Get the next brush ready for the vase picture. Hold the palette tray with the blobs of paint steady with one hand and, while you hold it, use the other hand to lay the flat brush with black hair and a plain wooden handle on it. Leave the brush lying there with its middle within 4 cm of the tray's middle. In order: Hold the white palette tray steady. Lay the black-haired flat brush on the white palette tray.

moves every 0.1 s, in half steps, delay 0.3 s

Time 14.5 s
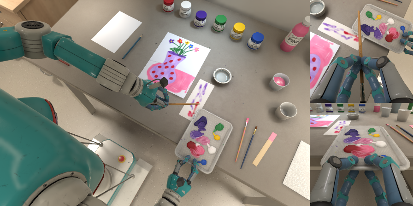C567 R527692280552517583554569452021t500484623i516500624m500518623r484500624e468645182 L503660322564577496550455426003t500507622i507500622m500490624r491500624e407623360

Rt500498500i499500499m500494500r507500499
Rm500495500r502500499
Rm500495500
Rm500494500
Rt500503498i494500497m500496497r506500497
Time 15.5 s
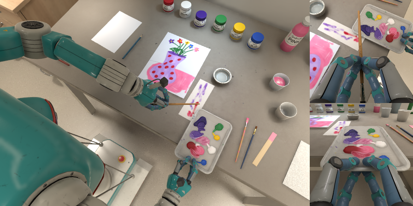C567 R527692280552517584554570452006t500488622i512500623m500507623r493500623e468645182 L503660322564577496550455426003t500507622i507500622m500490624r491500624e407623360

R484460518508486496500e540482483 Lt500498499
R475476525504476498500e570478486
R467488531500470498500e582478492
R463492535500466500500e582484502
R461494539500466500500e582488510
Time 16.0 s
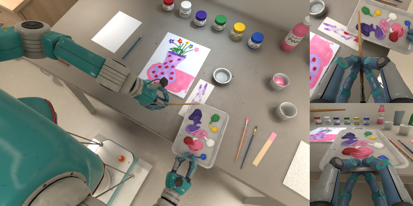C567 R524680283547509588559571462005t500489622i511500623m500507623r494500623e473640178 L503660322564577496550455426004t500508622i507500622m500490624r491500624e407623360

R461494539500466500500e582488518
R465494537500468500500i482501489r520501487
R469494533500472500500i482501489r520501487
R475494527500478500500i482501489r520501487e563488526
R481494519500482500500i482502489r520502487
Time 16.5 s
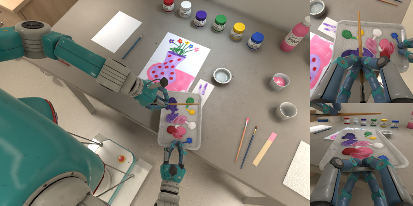C567 R513679293517509598568571482005t500489622i511500623m500507623r494500623e494636179 L503660322564577496550455426004t500507622i507500622m500490624r491500624e407623360

R490496510i482502489r520502487
Rt500507497i482502489r520502487
Ri482502489r520502487
Ri482502489r520502487
Ri482502489r520502487 L500500498
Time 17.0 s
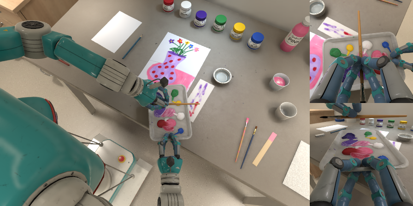C567 R507678299502509600570571493005t500489622i511500623m500507623r494500623e508634185 L503660322564577496550455426004t500507622i507500622m500490624r491500624e407623360

Ri482502489r520502487 L500516496500496500500
Ri482503489r520502487 L498534494500492500500
Ri482503489r520503487 L498542494500492500500
Ri482503489r520503487 L500540496500494500500
Ri482503489r520503487 L500532498500496500500
Rt500506497i482503489r520503487 L500524498
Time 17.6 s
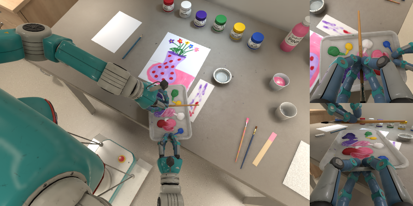C567 R507678299502509600571571493005t500489622i511500623m500507623r494500623e508634185 L503664321564577498552455427004t500507622i507500622m500490624r491500624e406625358

Ri482503489r521503487 L500518498
Ri482503489r521503487 L498516500
Ri482503489r521503486 L498510500
Ri482503489m499482488r520503487
Ri482503489m499482488r520503486
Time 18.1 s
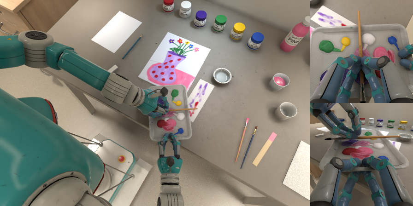C567 R507678299502509600571571493005t500489622i511500623m500507623r494500623e508634185 L503672321564577500554455429004t500507622i507500622m500490624r491500624e406629355

Ri482503489m499482488r520503486 L500498500
Ri482503489m499482488r520503486
Rt500506497i482504489m499482488r520503486 L500496500t500503500i502500500m500503498r502500498
Ri482504489m499482488r520503486 L500494500t500513501i513500501m500493499r493500499
Ri482504489m499482488r520503486 L500492500t500519501i520500501m500486499r485500499
Ri482504489m499482488r520504486 Lt500517501m500485500r484500500
Rt500505497i482504489m499482488r520504486 L498492500t500509500
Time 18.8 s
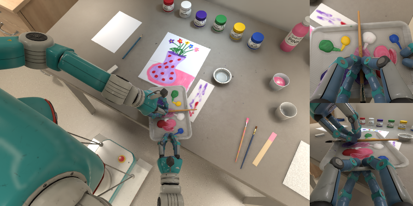C567 R507678299502509600571570492005t500489622i510500623m500507623r494500623e508634185 L503674321564577500554455429004t500508622i508500622m500490624r491500624e406630355

Ri482504489m499482488r520504487 L498490498i505500500
Ri482504489m499482488r520504487 L500488498t500499500i501500500m500498500r498500500
Ri482504489m499481488r521504487 L500484498
Rt500505498i482504489m499481488r521504486 L496472500i499500500
Ri482504489m499481488r521504486 L490460500
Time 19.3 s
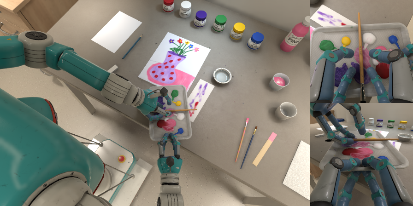C567 R507678299502509600571571493005t500488622i510500623m500507623r494500623e508634185 L503673321564577500554455429037t500527623i526500623m500476623r476500623e406629356

Ri482504489m499481487r521504486 L478452499i499500500
Ri482504489m499481487r521504486 L466448499
Ri482504489m499481487r521504485 L452444501t500499500i499500500
Ri482504489m499482488r521504486 L442442500i499500500
Ri482504489m499482488r521504486 L446450499
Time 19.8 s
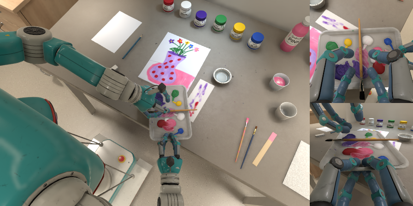C567 R507678299502509600571571493005t500488622i510500623m500507623r494500623e508634185 L501665321564577500554455429037t500526623i526500623m500475623r475500623e405627359

Ri482504489m499482488r521504486 L460462499
Ri482504489m499481487r521504486 L478478499
Rt500505498i482504489m499481487r521504486
Ri482504489m499481487r521504485
Ri482504489m499482488r521504486 L500498498
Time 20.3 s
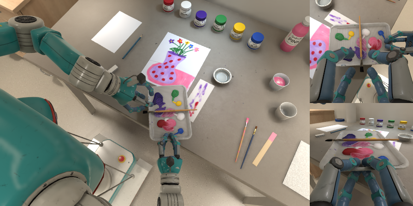C567 R507678299502509600571570493005t500488622i510500623m500507623r494500623e508634185 L489652321564577500554454429036t500525623i525500623m500475623r475500623e399624367

Ri482504489m499482488r521504486
Ri482504489m499482487r521504485
R502498496500502500500i482505489m499481487r521504485
R508498490500508500500i482505489m499482488r521504485
R514500482502518500500i482505489m499482488r521504485
R521500475502526500500t500504498i482505489m499482488r521504485
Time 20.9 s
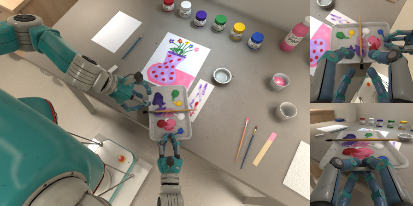C567 R507678299502509600571571492005t500488622i510500623m500507623r494500623e508634185 L487651321564577500554455429036t500525623i525500623m500475623r475500623e399624367

R527500469500530500500i482505489m499482488r521504485
R531502465500534500500i482505489m499482488r521504485
R533502463500536500500i483505489m499482488r521504485
R533502465500536500500i483505489m499482488r521504485
R533502467502536500500i483505489m499482488r521505485
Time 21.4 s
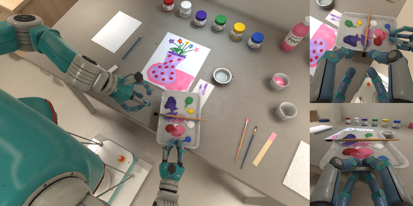C567 R514679292523509597567571478005t500488622i510500623m500507623r494500623e496636180 L487651321564577500554455429036t500525623i525500623m500475623r475500623e399624367

R533504467502536498500i483505489m499482488r521505485
R527510471500532500500i483505489m499482488r521505485
R521522477500522500500i483505489m499482488r521505485
R512532486500512500500i483505489m499482488r521504485
R506540494498506502500i483505489m499482488r521504485
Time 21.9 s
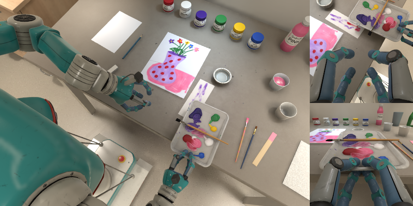C567 R523680283551508586558571459005t500488622i511500623m500506623r494500623e472641178 L487651321564577500554455429036t500525623i525500623m500475623r475500623e399624367

R502540498494502504500i483505489m499482488r521504485
R500530500492500506500i483505489m499482488r521504485
R498518500492500506500i483505489m499482488r521504485
R498506500494500504500i482505489m499483488r521504485
Rt500504498i480505488m499481487r523504484
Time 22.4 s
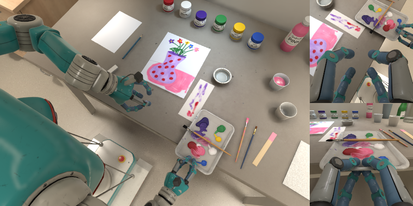C567 R527690280560512579551570450005t500488622i511500623m500506623r494500623e467645182 L487651321564577500554455429036t500525623i525500623m500475623r475500623e399624367

Rt500506497i478505486m499478484r525504482
Rt500508496i476505484m499476481r526505479
Rt500504498i486503492m499486491r516502490
Rt500499500i499500499m500499499r502500499
Rt500498500i501500500m500502500r499500500
R500500500t500497500i503500500m500503500r497500500
Rt500496500i504500500m500503500r497500500
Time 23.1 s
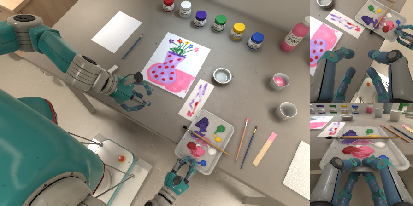C567 R527692280560516578549569448005t500489622i511500623m500507623r494500623e466646183 L487651321564577500554455429036t500525623i525500623m500475623r475500623e399624367

Rt500492500i508500500m500510500r490500499
Rt500485501i514500500m500515500r483500499
Rt500488501i513500500r485500500
Rt500496501i506500500
hold
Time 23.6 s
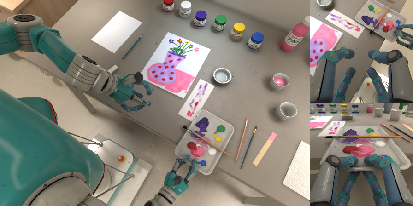C567 R527692280560517578549570448019t500482622i517500623m500513623r488500623e466646183 L487651321564577500554455429036t500525623i525500623m500475623r475500623e399624367

Rr499500500
hold
R498496496498498502500
R496492490492496506500
R494490486484494512500
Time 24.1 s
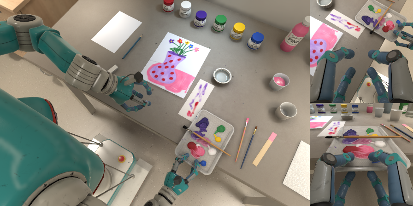C567 R527692280560517578549570448036t500475623i525500623m500524623r475500623e466646183 L487651321564577500554455429036t500525623i525500623m500475623r475500623e399624367

R490486482478490517500
R490482486475490519500
R494480494473494519500e427514532
R496482500471496519500e431526552
R500482502469498519500e452532559
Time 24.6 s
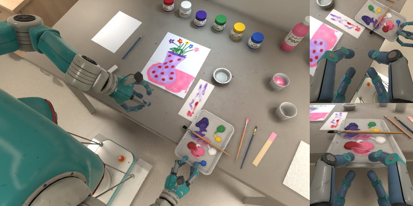C567 R525690276553533578546567441036t500475623i525500623m500525623r475500623e461643181 L487651321564577500554455429036t500525623i525500623m500475623r475500623e399624367

R502484502471500519500e479532551
R504486502474500517500e501530540 L500498500
R508488510480500511500
R517492524490500506500
R525496537496500504500
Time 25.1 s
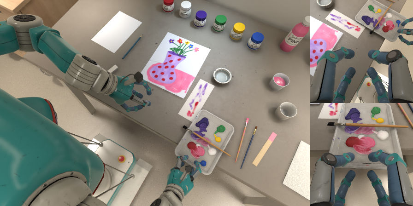C567 R525687276543561567536556426036t500475623i525500623m500525623r475500623e446649193 L487651321564577500554455429036t500525623i525500623m500475623r475500623e399624367

R527498541496500502500
R527498541
R527498541498500502500
R527498541
R527496541498500502500
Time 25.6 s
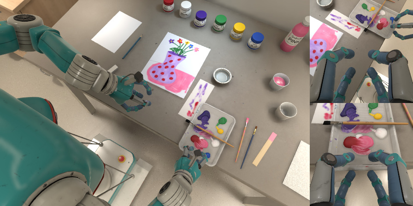C567 R530686284540568561533552421037t500475623i525500623m500525623r475500623e454658203 L487651321564577500554455429036t500525623i525500623m500475623r475500623e399624367

R525496539496500500500
R525496537
R519498529
R510498514500500502500
hold
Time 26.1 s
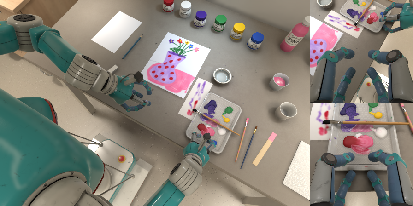C567 R537686295539570560533550420037t500475623i525500623m500525623r475500623e465664213 L487651321564577500554455429036t500525623i525500623m500475623r475500623e399624367

R500496498500500500500
R500498498
hold
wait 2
R498500500
hold
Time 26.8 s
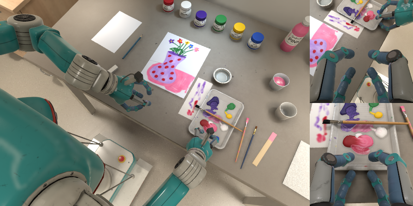C567 R539686297538571560532550420037t500475623i525500623m500525623r475500623e469665217 L487651321564577500554455429036t500525623i525500623m500475623r475500623e399624367

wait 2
R492482484t500493500i506500500m500507500r493500500
R487464472
R489440468i506500500e498494482
R495424472
R499430478
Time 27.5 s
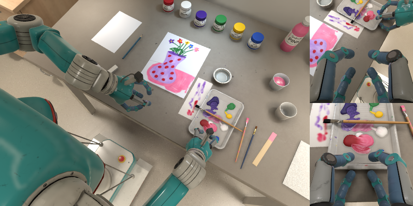C567 R539686297538571560532550420037t500475623i525500623m500525623r475500623e468665216 L487651321564577500554455429036t500525623i525500623m500475623r475500623e399624367

R498446484
R500468490
R500488496
hold
hold
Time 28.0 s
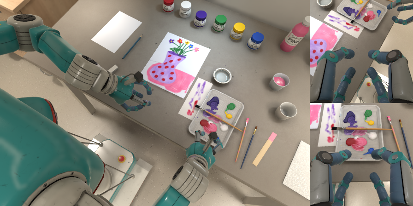C567 R537669289538571560532550420050t500468623i532500623m500532623r469500623e471663212 L487651321564577500554455429036t500525623i525500623m500475623r475500623e399624367

hold
hold
hold
hold
hold
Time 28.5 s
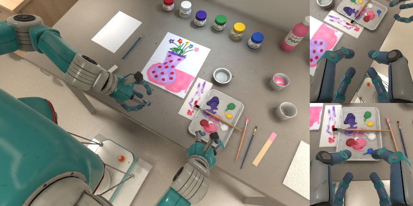C567 R537668289538571560532550420050t500468623i532500623m500532623r468500623e472663212 L487651321564577500554455429036t500525623i525500623m500475623r475500623e399624367

hold
hold
hold
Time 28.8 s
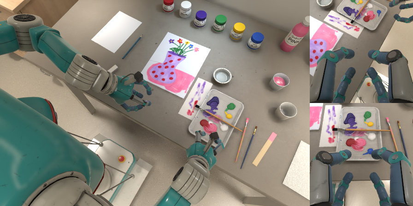C567 R537668289538571560532550420050t500468623i532500623m500532623r468500623e472663212 L487651321564577500554455429036t500525623i525500623m500475623r475500623e399624367

hold
hold
hold
hold
hold
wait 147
done
